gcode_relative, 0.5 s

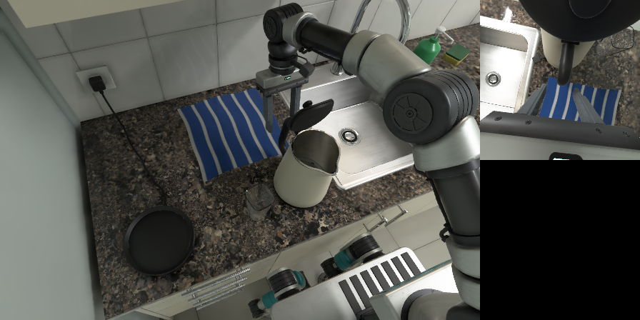R 97 -581 1035, -2 27 -96, 100 6 0, 68. Camera 416 -145 1670, -22 -48 -85, -93 36 3

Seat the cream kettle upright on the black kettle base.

G91 G1 X-3.0 Y47.3 Z-17.9 A9.5 B0.7 C0.5 S35.7
